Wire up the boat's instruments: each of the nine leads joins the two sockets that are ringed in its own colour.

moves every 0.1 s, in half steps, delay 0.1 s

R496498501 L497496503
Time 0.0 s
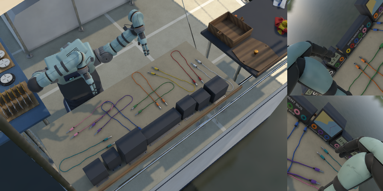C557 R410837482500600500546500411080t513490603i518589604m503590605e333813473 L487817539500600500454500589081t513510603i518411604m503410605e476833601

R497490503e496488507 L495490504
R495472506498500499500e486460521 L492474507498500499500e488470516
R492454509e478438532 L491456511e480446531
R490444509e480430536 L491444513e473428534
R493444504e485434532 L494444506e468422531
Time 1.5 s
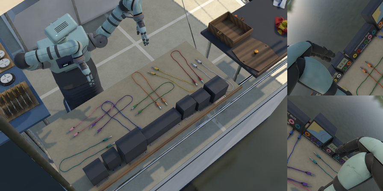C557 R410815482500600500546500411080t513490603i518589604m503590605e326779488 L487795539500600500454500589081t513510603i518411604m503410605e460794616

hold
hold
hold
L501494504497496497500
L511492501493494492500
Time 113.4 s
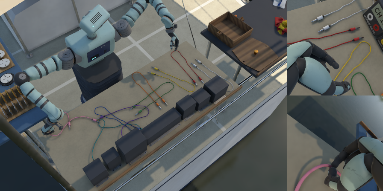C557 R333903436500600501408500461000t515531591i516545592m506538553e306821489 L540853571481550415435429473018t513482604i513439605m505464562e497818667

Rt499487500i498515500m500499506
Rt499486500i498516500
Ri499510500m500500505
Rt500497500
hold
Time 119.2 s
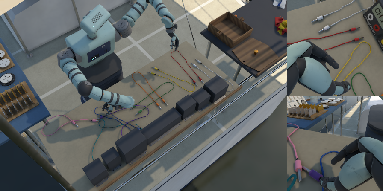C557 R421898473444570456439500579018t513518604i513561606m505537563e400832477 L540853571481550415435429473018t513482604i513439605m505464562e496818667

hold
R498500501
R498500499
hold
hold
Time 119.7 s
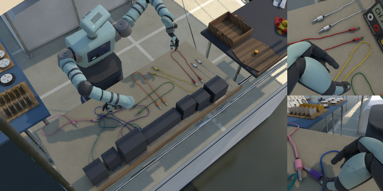C557 R421898472444570456438500579018t513518604i513561606m505537563e400832477 L540853571481550415435429473018t513482604i513439605m505464562e496818667

hold
R491506492503516497500t500504501i500494500
R486516483505530494500
R481520481504532493500t500505500i500494500
R480520483502528493500t500506500i500495500
R479520487501518496500t500503499i500497499
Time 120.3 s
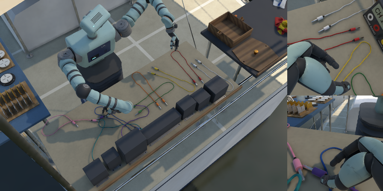C557 R419901470440573468453500588012t513522605i513555606m505537563e396836474 L540853571481550415435429473018t513482604i513439605m505464562e497818667

R481518491t500507498i501493498m500500498
R489510497500500500500t499500500i500499500m499500500
Rt500503499i500496499m500500499
Rt500507498i500493498m500500498
Rt501510497i501491497
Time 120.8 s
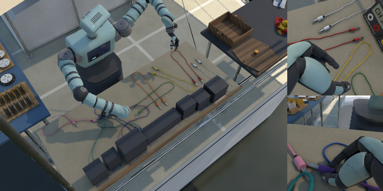C557 R416905468439574473460500592005t513526604i514550605m505537562e392840472 L540853571481550415435429473018t513482604i513439605m505464562e496818667

Rm500500497
Rm500500497
hold
Rm500500497
hold
Rm500500498
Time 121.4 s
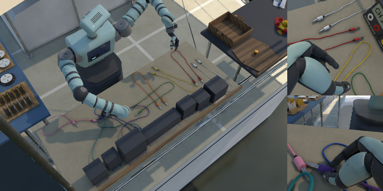C557 R416905468439574473460500592002t513528603i514549605m505537556e393840472 L540853571481550415435429473018t513482604i513439605m505464562e497818667

Rm500500498
Rt500503499i501496499m500500501
Rt499496500i499505500
Rt499491501i499510501m500499507
Rt499490501i498511501
R496500499i499512501m500500504
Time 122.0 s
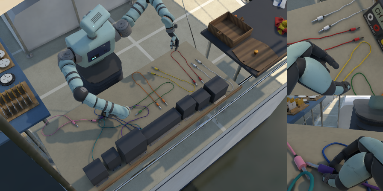C557 R416905468439574473460500592008t513523604i514552604m505536559e393840472 L540853571481550415435429473018t513482604i513439605m505464562e497818667

Rt500497500i498513501m500500502
Ri498513501
R497498503i498512501m500500501
R504492505i498511501
R511480509i498509501
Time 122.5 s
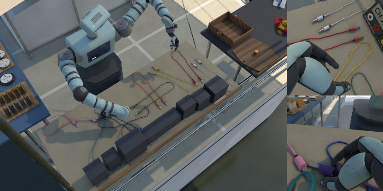C557 R416905468439574473460500592018t512518604i513562605m505536562e393839472 L540853571481550415435429473018t513482604i513439605m505464562e497818667

R525454513i499501500
R534434517i501494500
R523454514i501493500
R506482506
hold
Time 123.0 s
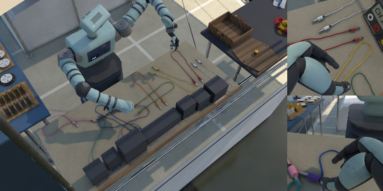C557 R423894471439574473460500592019t512518604i512563605m505536563e397832475 L540853571481550415435429473018t513482604i513439605m505464562e496818668

hold
R496512499501502502500i500499500
R496520499499502504500
R496514499
hold
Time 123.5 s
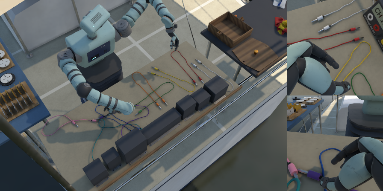C557 R423897471437573474461500592018t512518604i512561605m505536563e398834475 L540853571481550415435429473018t513482604i513439605m505464562e496818667

hold
hold
R482512497499502498500t500504500i500494500
R470528490
R471528488501500498500t500504500i500494500
R479520492t500504500i500495500
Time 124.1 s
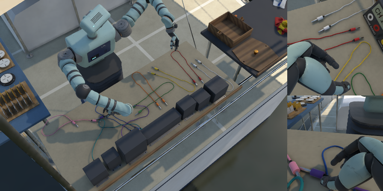C557 R420901469437573474462500592014t513520604i512557606m505536563e396837474 L540853571481550415435429473018t513482604i513439605m505464562e496818667

R482516495
R484512496t500504500
R489506499t500499500i500498499
Rt500503499i501494498m500500499
Rt500507498i501491497m500500497
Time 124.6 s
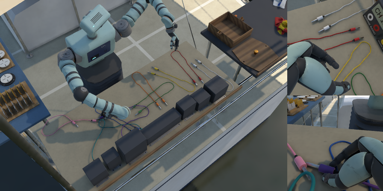C557 R416905468438574474461500592007t513525604i513552605m505536563e393839472 L540853571481550415435429473018t513482604i513439605m505464562e496818668

R496500499t500510498i502489497
Rt500509498m500500497
Rm500500497
Rt500509497
Ri501491497m500500497
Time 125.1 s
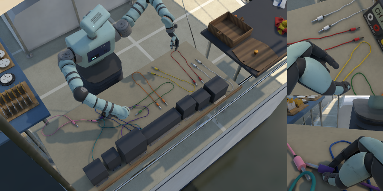C557 R416905468438574474461500592003t514526604i514548605m506536559e393840472 L540853571481550415435429473018t513482604i513439605m505464562e497818667

hold
hold
R496484499m500500498
R494466502
R486444517t500506499i501494498m500500498
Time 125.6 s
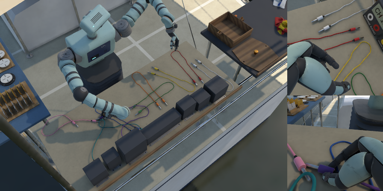C557 R416904468438574474461500592003t514526604i513548605m506536556e392839472 L540853571481550415435429473018t513482604i513439605m505464562e497818667

R478430530t500503500i501497499m500501499
R482452522m500501500
R490482509t500506499i501495499
R496496501t500505499i500496499
Rt500504499m500500501
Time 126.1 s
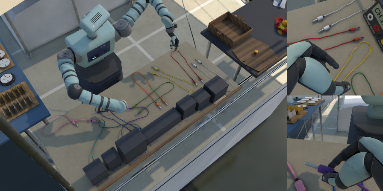C557 R413893472438574474461500592005t513526604i514548605m506537554e387830470 L540853571481550415435429473018t513482604i513439605m505464562e496818667

Rt500503499
B501499500
Rm500500501 B508495500
Rt501505499i501495499 B521488499
B532481499
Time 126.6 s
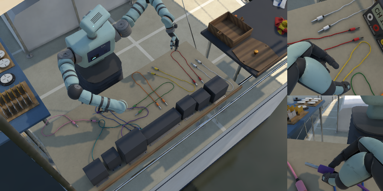C557 R413892471438574474461500592005t513525604i513548605m506537555e387830468 L540853571481549415435429473018t513482604i513439605m505464562e497818666

B536478499
B532480499
B520488499
hold
hold
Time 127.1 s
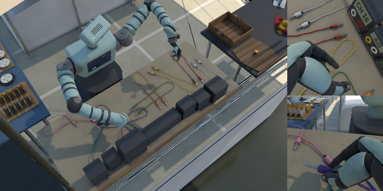C557 R414894449438574475462499592004t514526604i514548606m506537556e388830450 L542854547481551416435429472018t513482604i513439605m505464562e499818647

hold
hold
hold
hold
hold
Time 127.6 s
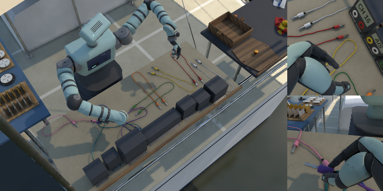C557 R414893452438574474462500592004t514526604i514548606m506537556e388830450 L542853551481550415435429473018t513482604i513439605m505464562e499818647

hold
hold
hold
hold
R494494494490488495500
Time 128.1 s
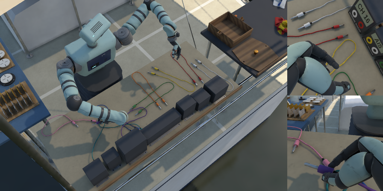C557 R414893452438574474462500592004t514526604i514548606m506537556e388830450 L542853551481550415435429473018t513482604i513439605m505464562e499818647

R489488491480478489500
R484486488476474489500
R483486486475474487500
R482488482479474486500
R481490481479474486500
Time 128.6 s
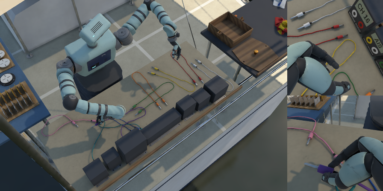C557 R412891448451572451446519582004t514526604i514548606m506537556e383825449 L542853551481550415435429473018t513482604i513439605m505464562e499818647

R479492479478474484500
R478492477482474482500
R476492476482474482500
R475492474481474481500
R475494472483474480500
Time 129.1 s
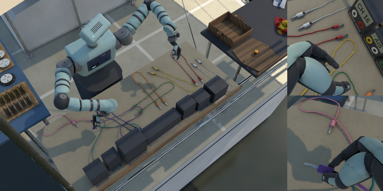C557 R408889441478567429433542561004t514526604i514548606m506537556e372820448 L542853551481550415435429473018t513482604i513439605m505464562e499818647

R474494470485474479500
R472496471487474477500
R472498469487474477500
R474498468487474477500
R473498466489474478500
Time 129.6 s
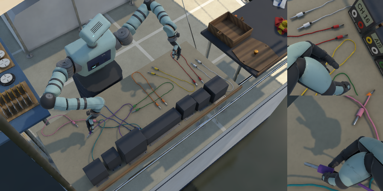C557 R402888432510557418432564536004t514526604i514548606m506537556e352819448 L542853551481550415435429473018t513482604i513439605m505464562e499818647

R472500463492472480500
R471502459495470483500i501494498
R471502454497466490500t501506498i501493497
R470502451499464496500t501507498i501492497m500500499
R472502450498464501500t501509498i501491497m500500498
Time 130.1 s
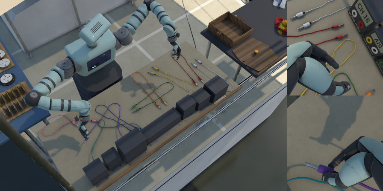C557 R396888421542547423437576512004t514526604i514548605m506537556e329821454 L542853550481550415435429473018t513482604i513439605m505464562e499818647

R474504449498464501500t501510498i501491497
R477508446498462499500t501511497i502490496m500500498
R482510447498462499500
R484512448500462500500
R488512447500462500500t501510497i501489496
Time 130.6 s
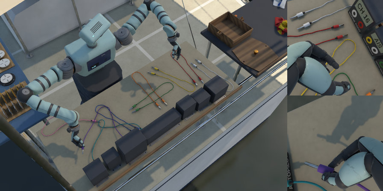C557 R391891407566546441437577489004t514526604i514548605m506538553e317822461 L542853550481550415435429473018t513482604i513439605m505464562e499818647

R493514450500464500500
R497518451499464498500
R504520451499462498500
R509518453498466499500
R515510460498480499500
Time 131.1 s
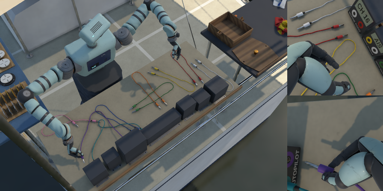C557 R391896394583546469445577467004t514526604i513548605m506537553e319824459 L542853550481550415435429473018t513482604i513439605m505464562e499818647

R518500469
R512496486
Rt501508498i502491497
Rt500505499i501494498
Rt500504499i501495498m500500501
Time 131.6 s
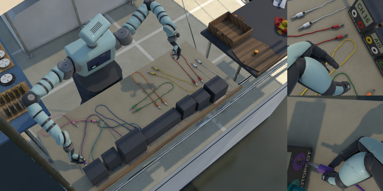C557 R394898387586545476449577462004t514526604i513548605m506537553e324826455 L542853550481550415435429473018t513482604i513439605m505464562e499818647

Rm500500502
hold
R501498502m500500502
hold
hold
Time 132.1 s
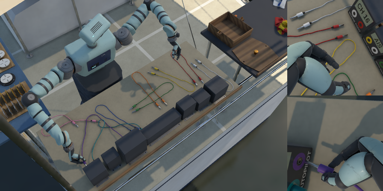C557 R394898387586545476449577462005t514525605i514548605m506537555e324826455 L542853550481550415435429473018t513482604i513439605m505464562e499818647

hold
R506498498
R511500495e520500490
R510500493
R508498493
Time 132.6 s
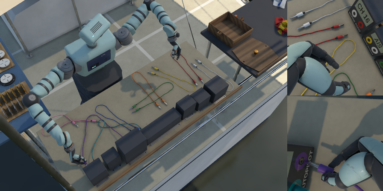C557 R396898386586545476449577462005t514525605i514548605m506537556e326826455 L542853550481550415435429473018t513482604i513439605m505464562e499818647

R506496492
R506496492
R505498494
hold
hold
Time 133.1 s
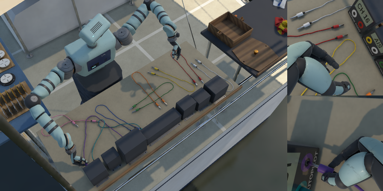C557 R398898384586545476449577462005t514525605i514548605m506537556e328827453 L542853550481550415435429473018t513482604i513439605m505464562e499818647

R499496502
hold
hold
hold
R498496501501496502500
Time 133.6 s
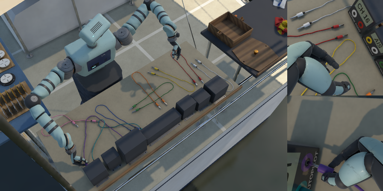C557 R398898384586545476449577462005t514525605i514548605m506537556e328827453 L542853550481550415435429473018t513482604i513439605m505464562e499818647

R494492494506488505500t500509498i501492498
R494490487511480507500t501512496i502489496m500500499
R500490487507482504500m500500498
R507494489502490501500t501512496i502487495
R510494486t501515496i502485494m500500498
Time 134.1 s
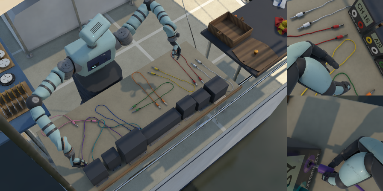C557 R397898382586550489450577460003t514526604i514548605m506537555e330829452 L542853550481550415435429473018t513482604i513439605m505464562e499818647

R512494486500500500500t502518494i503482492
Rt504520493i504480491
Rt505522491i504478489
R503496497t506524490i505475488
Rt506526489i505475487
